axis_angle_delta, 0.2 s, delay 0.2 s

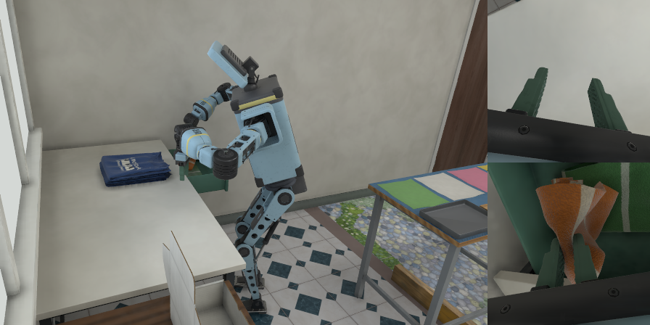R 446 -411 832, 15 -32 -94, -40 85 -35, 12. L 368 316 981, 1 0 -100, 17 99 1, 49. Base. Camera 147 1921 1769, -3 -91 -40, -100 0 6

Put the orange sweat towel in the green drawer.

right position: -1.3 2.7 -2.8; rotation: -0.90 -0.44 0.01 3.3; gripper: 0.8
left position: 0.0 0.0 0.0
base: 0.0 0.0 0.0
